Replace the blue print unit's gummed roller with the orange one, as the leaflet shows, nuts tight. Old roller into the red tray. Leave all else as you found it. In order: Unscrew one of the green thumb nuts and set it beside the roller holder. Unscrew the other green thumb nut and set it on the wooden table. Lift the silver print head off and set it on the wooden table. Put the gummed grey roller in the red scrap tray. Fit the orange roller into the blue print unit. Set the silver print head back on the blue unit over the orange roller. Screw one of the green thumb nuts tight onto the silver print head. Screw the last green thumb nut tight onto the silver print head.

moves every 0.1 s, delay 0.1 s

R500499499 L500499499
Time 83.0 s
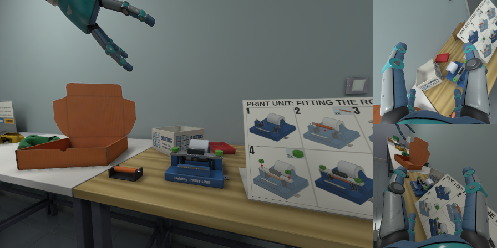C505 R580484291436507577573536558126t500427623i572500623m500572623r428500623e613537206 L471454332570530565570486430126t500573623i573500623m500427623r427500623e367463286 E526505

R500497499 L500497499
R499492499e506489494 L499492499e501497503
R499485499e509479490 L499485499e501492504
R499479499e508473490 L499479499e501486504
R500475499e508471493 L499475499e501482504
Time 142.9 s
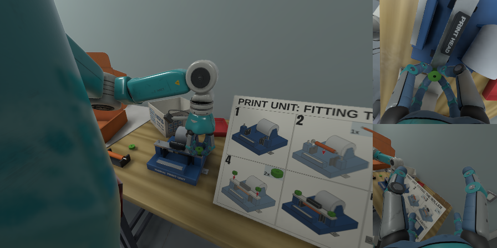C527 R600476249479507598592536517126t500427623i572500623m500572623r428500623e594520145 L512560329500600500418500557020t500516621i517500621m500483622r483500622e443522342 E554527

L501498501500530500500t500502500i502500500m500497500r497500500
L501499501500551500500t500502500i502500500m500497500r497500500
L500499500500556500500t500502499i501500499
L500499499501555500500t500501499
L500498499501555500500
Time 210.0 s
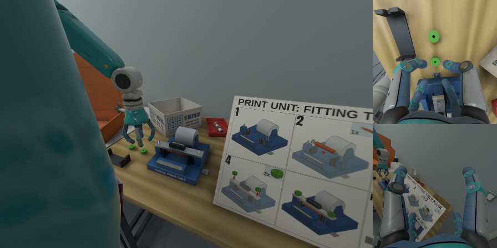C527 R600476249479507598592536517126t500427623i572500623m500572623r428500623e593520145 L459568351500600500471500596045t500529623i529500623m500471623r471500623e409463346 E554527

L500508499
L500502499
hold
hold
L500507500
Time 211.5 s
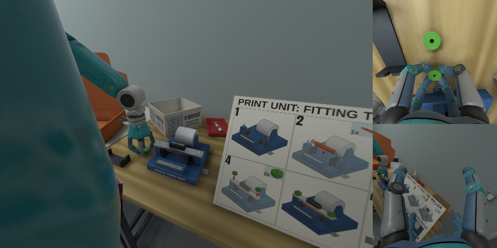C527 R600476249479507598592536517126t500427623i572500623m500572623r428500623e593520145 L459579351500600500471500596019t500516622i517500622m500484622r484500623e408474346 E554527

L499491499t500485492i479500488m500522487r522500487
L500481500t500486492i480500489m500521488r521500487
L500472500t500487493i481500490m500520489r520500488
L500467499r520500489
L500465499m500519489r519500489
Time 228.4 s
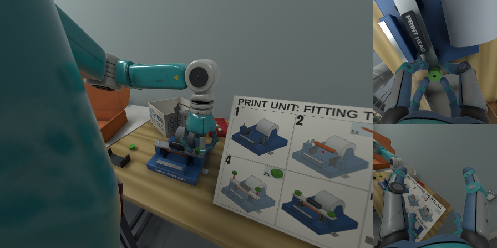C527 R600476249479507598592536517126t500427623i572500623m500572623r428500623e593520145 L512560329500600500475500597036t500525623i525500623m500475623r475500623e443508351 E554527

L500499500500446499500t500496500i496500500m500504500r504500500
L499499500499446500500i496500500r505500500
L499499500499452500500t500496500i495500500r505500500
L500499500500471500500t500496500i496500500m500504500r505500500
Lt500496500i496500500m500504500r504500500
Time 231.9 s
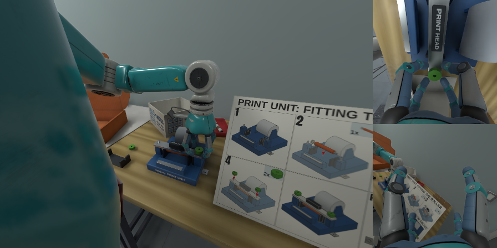C527 R600477249479507598592536517126t500427623i572500623m500572623r428500623e593520145 L512560330500600500439500580035t500524623i524500623m500476623r476500623e443512349 E554527

L499499500500452500500t500495500i495500500m500505500
L500499500500471500500t500495500i495500500m500505500r504500501
Li496500500m500504500r504500501
Lr504500500
Lt500493497i489500495m500510495r509500495
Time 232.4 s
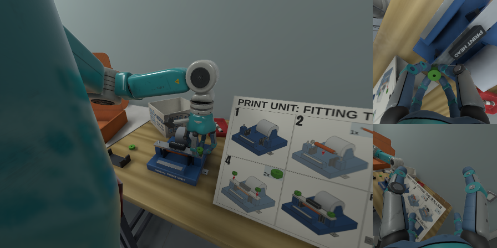C527 R600476249479507598592536517126t500427623i572500623m500572623r428500623e593520145 L512560330500600500411500545023t500518624i519500624m500481624r481500624e443516347 E554527

L499499499500505500500t500489494i482500491m500517491r515500492
L500499500500524500500t500491495i485500492m500514493r511500494
L500498500500543500500t500493496i488500494m500511495r508500496
L500498500500551499500
L500498500500553499500t500492496i487500494m500513494r510500495
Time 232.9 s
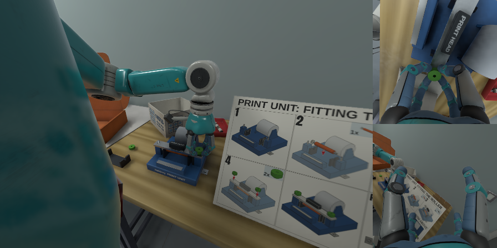C527 R600476249479507598592536517126t500427623i572500623m500572623r428500623e593520145 L512561330500600500445500583021t500516622i517500623m500483623r483500622e443511349 E554527

L500498500501553500500t500491495i485500492m500515492r512500494
L500498499501553500500t500490495i484500492
L499498499500553500500m500516492
L499498500500553500500t500489495i483500491r513500493
L499498500501554500500m500517492r514500493
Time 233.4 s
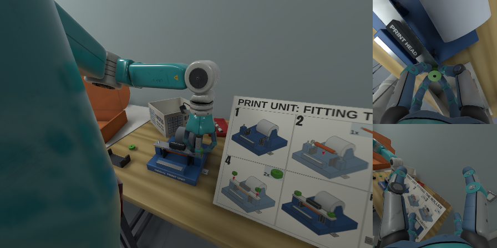C527 R600476249479507598592536517126t500427623i572500623m500572623r428500623e593520145 L512561329500600500539500592020t500516622i517500623m500483622r483500622e444504353 E554527

L499498500501553500500m500517491
L499498500500553500500t500489494i483500490r515500492
L499498500500553500500t500491496i487500494m500513494r511500495
L499498500501553500500t500497499i496500499m500504499r503500499
L499498500501543500500t500501500i501500500m500499500r499500500
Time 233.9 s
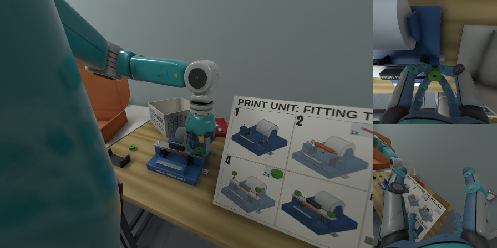C527 R600477249479507598592536517126t500427623i572500623m500572623r428500623e593520145 L512561329500600500598500518021t500517623i517500623m500482623r483500622e445498356 E554527

L499498500500505500500t500502500i502500500m500498500r498500500
L499499500499467500500t500503500i503500500m500497500r497500500
L500499500499450500500t500505500i505500500m500496500r496500500
L500499500500447500500t500506500i506500500m500495500r494500500
L499499499500447500500m500496500
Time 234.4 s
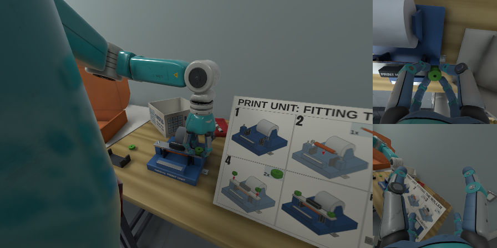C527 R600476249479507598592536517126t500427623i572500623m500572623r428500623e593520145 L512560330500600500579500561032t500523623i522500623m500478623r478500622e444501355 E554527

L499499499500447500500m500497500e498509497
L500498499500447500500t500501500r499500501
L500499499500447500500i501500500
L499499500500448500500
L499499500500447500500
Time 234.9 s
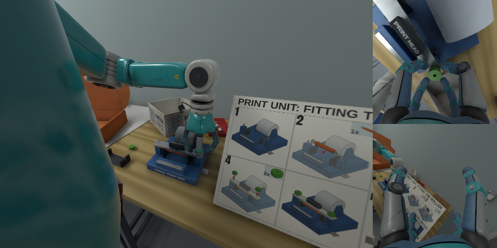C527 R600476249479507598592536517126t500427623i572500623m500572623r428500623e593520145 L512560330500600500494500600037t500525623i525500623m500475623r475500623e443506352 E554527

L500498500500447499500
L500499500500447499500t500495500i495500500m500505500r506500500
L499499500499447500500
L499499499499452500500t500495500i495500500m500505500r506500500
L499499500500471500500t500495500i495500500m500505500r505500500
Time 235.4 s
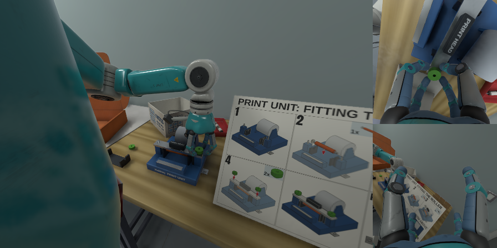C527 R600476249479507598592536517126t500427623i572500623m500572623r428500623e593520145 L512560330500600500415500552028t500520623i521500623m500479623r480500624e442514347 E554527

Lt500499500i498500500m500502500r503500499
Lt500490496i485500494m500515494r515500493
Lt500484491i476500486m500524486r524500485
L500498499500505500500i476500486m500524486r524500486
L500498499500524500500i478500487m500522487r522500487
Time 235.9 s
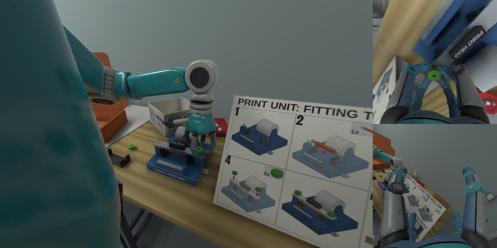C527 R600476249479507598592536517126t500427623i572500623m500572623r428500623e593520145 L512560329500600500412500547019t500516622i517500622m500483622r484500622e442515347 E554527

L500498499500543500500
L500498499501551500500m500522487
L500498499501553500500i478500487r523500487
L499498499500553500500
L499498499500553500500
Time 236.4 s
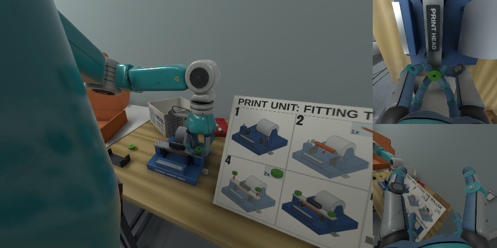C527 R600476249479507598592536517126t500427623i572500623m500572623r428500623e593520145 L512560329500600500481500598019t500516622i517500622m500483622r484500622e443507351 E554527

L499498499500553500500
L499498500500553500500
L499498500501553500500
L499498500501553500500
L499498500500553500500
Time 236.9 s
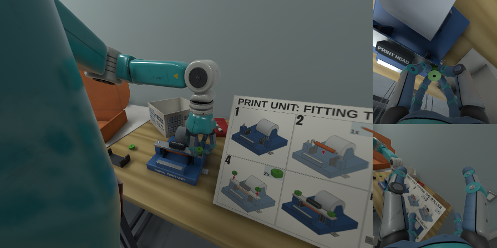C527 R600476249479507598592536517126t500427623i572500623m500572623r428500623e593520145 L512560329500600500571500570019t500516622i517500622m500483622r484500622e444501354 E554527

L499498500500553500500t500490495i484500492m500516492r516500491
L499498500501553500500t500497499i495500498m500505498r505500498
L499498500501543500500t500501500i501500500m500499500r499500500
L499498500500505500500t500502500i502500500m500498500r498500500
L499499500500467500500t500503500i503500500m500497500r497500500
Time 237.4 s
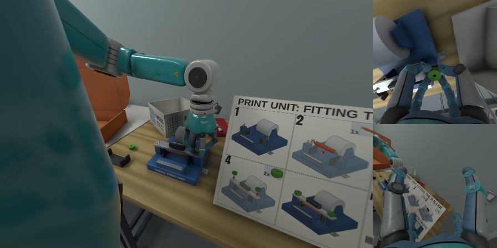C527 R600476249479507598592536517126t500427623i572500623m500572623r428500623e593520145 L512560329500600500600500509024t500518622i519500623m500481623r482500623e445497356 E554527

L499499500500450500500t500504500i504500500m500496500r496500500
L500499500500448500500t500506500i505500500m500495500r493500500
L500499500500448500500i504500500m500496500r495500500
L500498500500447500500i503500500m500497500e498509496
L499498499500446499500
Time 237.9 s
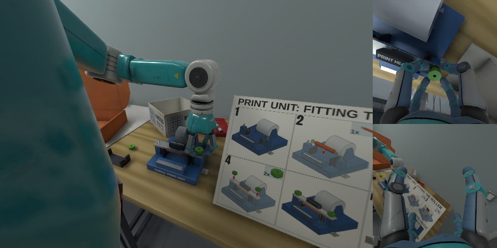C527 R600476249479507598592536517126t500427623i572500623m500572623r428500623e593520145 L512560330500600500550500587035t500524623i524500623m500476623r475500623e444503354 E554527

L499499499500447499500r499500500
L499499500500447500500
L500499500499448500500
L500499500499447500500
L499499500500447500500t500496500i496500500m500504500r505500500
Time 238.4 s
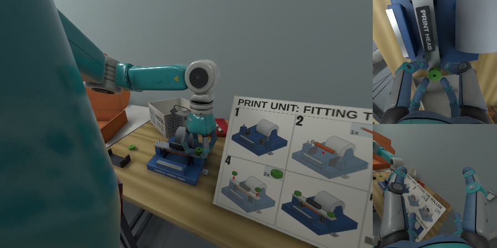C527 R600477249479507598592536517126t500427623i572500623m500572623r428500623e593520145 L512560330500600500456500590037t500525623i525500623m500475623r475500623e443510350 E554527

L499499499500447500500
L500498499500452500500i496500500m500504500r505500500
L500498500500471500500t500496500i496500500m500504500r505500500
L499499500500490500500i496500500m500504500r505500500
Lt500496500i496500500m500504500
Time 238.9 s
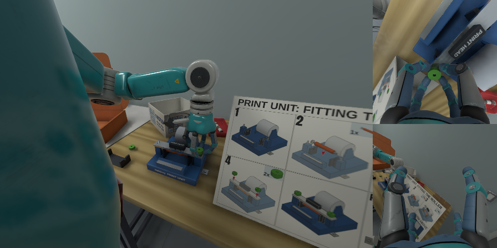C527 R600476249479507598592536517126t500427623i572500623m500572623r428500623e593520145 L512560330500600500410500544025t500519623i520500623m500480623r482500623e442516347 E554527

Lt500497499i493500497m500507497r507500497
L500499499500505500500t500488494i481500490m500519490r519500489
L500499500500524500500t500481488i471500481m500529481r529500480
L500498500500543500500t500482489i473500482m500527482r528500481
L500498500501552500500
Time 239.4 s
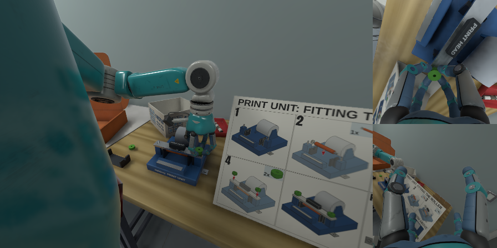C527 R600476249479507598592536517126t500427623i572500623m500572623r428500623e593520145 L512561329500600500430500571019t500516621i517500622m500483622r484500622e443513348 E554527

L500498499501553500500t500482489i472500481m500528481r528500480
L499498500500553500500t500481488i471500480m500529480r529500479
L499498500500553500500i470500479r530500478
L499498500500552500500m500530479
L499498500500553500500t500480487
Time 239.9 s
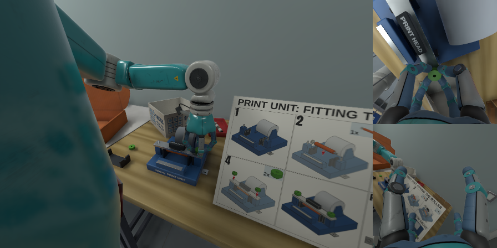C527 R600477249479507598592536517126t500427623i572500623m500572623r428500623e593520145 L512561329500600500520500598019t500516621i516500622m500483622r484500622e443505353 E554527

L499498500500553500500
L499498500501553500500
L499498500501552500500
L499498500500553500500t500486492i477500487m500523487r523500486
L499498500500553500500t500496498i493500497m500507497r507500497
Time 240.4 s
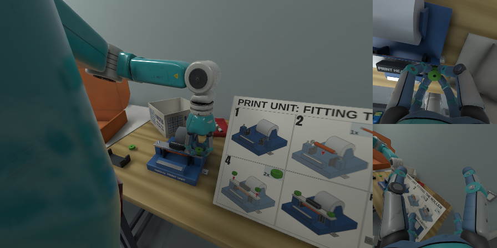C527 R600477249479507598592536517126t500427623i572500623m500572623r428500623e593520145 L512561329500600500592500538019t500516621i516500622m500483622r484500622e445499355 E554527

L499498500501543500500t500501500i501500500m500499500r499500500
L499498500500506500500t500502500i502500500m500498500r498500500
L499498500500468500500t500503500i503500500m500497500r497500500
L499499500500450500500t500504500i504500500m500496500r496500500
L500499500500447499500t500506500i505500500m500495500r494500500
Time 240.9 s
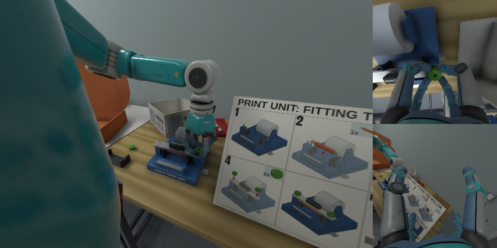C527 R600477249479507598592536517126t500427623i572500623m500572623r428500623e593520145 L512560330500600500590500544027t500520622i520500622m500480622r480500623e445499355 E554527

L500499499500447499500t500504501i505500501m500496501e498509497
L499499499499447500500t500503501m500497501
L499499500499447500500
L500499500500447500500
L500498499500447500500i501500500m500499500
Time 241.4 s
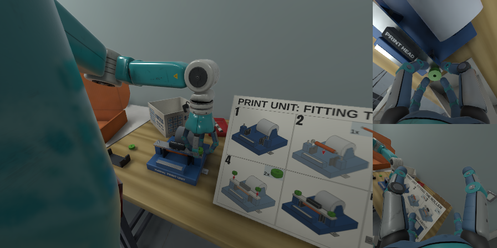C527 R600476249479507598592536517126t500427623i572500623m500572623r428500623e593520145 L512560330500600500513500599036t500525623i525500623m500475623r475500623e443505353 E554527

L500498499500448500500
L499499500500448500500
L499499500500447500500t500496500i495500500m500505500r504500500
L499499500500446500500
L500499499500451500500t500496500i495500500m500505500r504500500
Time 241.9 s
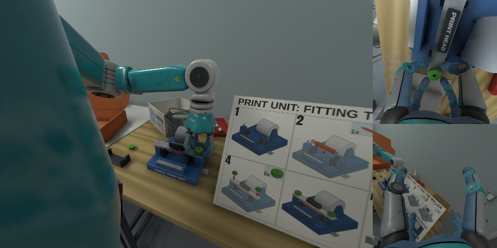C527 R600476249479507598592536517126t500427623i572500623m500572623r428500623e593520145 L512560329500600500425500566031t500522623i522500623m500478623r477500623e443513348 E554527

L500499500500471500500t500496500i495500500m500505500r504500500
Lt500496500i496500500m500504500r504500500
Lr504500500
Lt500496498i491500496m500509496r507500497
L499499500500505500500t500490494i482500490m500518490r515500492
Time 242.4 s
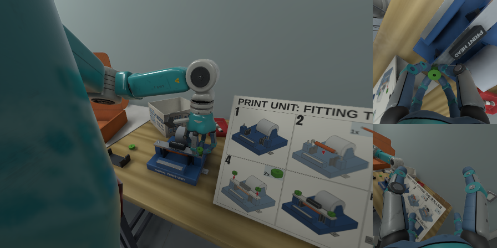C527 R600476249479507598592536517126t500427623i572500623m500572623r428500623e593520145 L512560330500600500410500545022t500518623i518500623m500482623r483500623e443515347 E554527

L499499500500524500500t500487492i478500487m500522487r519500489
L499498500500543500500t500489494i480500489m500520489r516500491
L499498500501552500500t500485492i476500485m500525485r522500487
L500498500501553499500t500481489i471500480m500530479r527500482
L499498500500553500500t500479486i468500476m500533475r530500478
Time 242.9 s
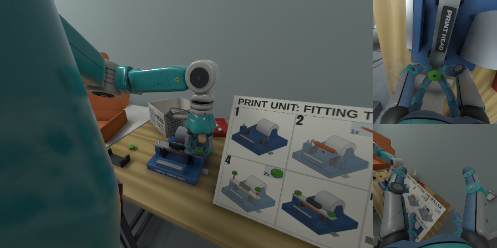C527 R600476249479507598592536517126t500427623i572500623m500572623r428500623e593520145 L512560329500600500462500593019t500516621i517500622m500484622r484500621e443509351 E554527

L499498500500553500500t500482489i471500481m500529480r526500483
L499498500501552500500t500485491i476500485m500525484r522500486
L499497500501553500500t500483490i473500482m500528481r525500484
L499498500500554500500t500480488i470500479m500531478r528500481
L499498500500553500500t500479487i468500477m500532476r530500479
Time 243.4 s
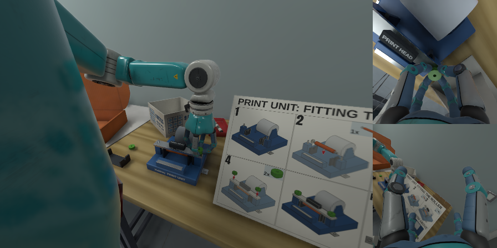C527 R600476249479507598592536517126t500427623i572500623m500572623r428500623e593520145 L512560329500600500556500583019t500516621i516500622m500484622r484500621e444502354 E554527

L499498500501553500500
L499498500501553500500t500485492i476500486m500524485r522500487
L500498500500553500500t500495498i493500497m500508497r507500497
L500498500500543500500t500501500i501500500m500499500r499500500
L500498500500505500500t500502500i502500500m500498500r498500500
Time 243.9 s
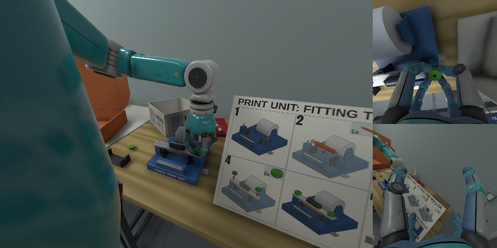C527 R600476249479507598592536517126t500427623i572500623m500572623r428500623e593520145 L512560329500600500600500505022t500517622i518500623m500482623r483500622e445497356 E554527

L499498500500468500500t500503500i503500500m500497500r497500500
L499499500500450500500t500504500i505500500m500496500r496500500
L500499500500447500500t500505500i505500500m500494500r495500500
L500499499500447500500t500504501i505500500r495500501
L499498499500448500500t500503501
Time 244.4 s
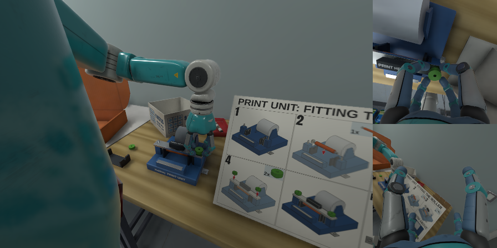C527 R600476249479507598592536517126t500427623i572500623m500572623r428500623e593520145 L512560330500600500566500575034t500523622i523500623m500476623r477500622e444502354 E554527

L499499500500447500500t500502501e497509496
L499499500500447499500
L500499500500447499500
L500499499500447500500t500501500
L500499499499447500500
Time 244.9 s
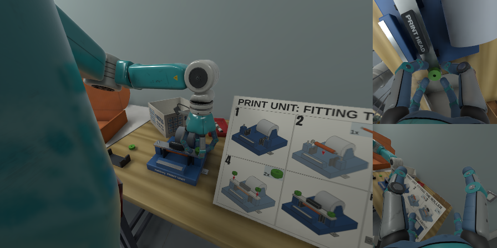C527 R600476249479507598592536517126t500427623i572500623m500572623r428500623e593520145 L512560329500600500475500597037t500525623i525500623m500475623r475500623e443508351 E554527

L499498500500447500500t500495500i496500500m500504500r504500500
L499498500500447500500t500495500
L500499499500452500500t500495500m500504500r505500500
L499499500500471500500t500495500i496500500m500504500r505500500
L499499500m500504500r505500500
